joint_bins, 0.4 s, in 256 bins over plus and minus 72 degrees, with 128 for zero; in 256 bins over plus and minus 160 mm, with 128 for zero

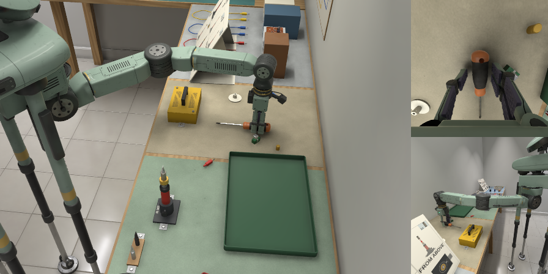R joints 17 97 93 50 83 93 -5, 734 -451 28, 0 0 -100, -88 -48 0, 50. Torso joints 611. Base. Camera -290 -1069 1038, 56 48 -67, 65 -76 0

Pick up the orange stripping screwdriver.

128 128 128 128 128 128 128 107 128 128 128 128
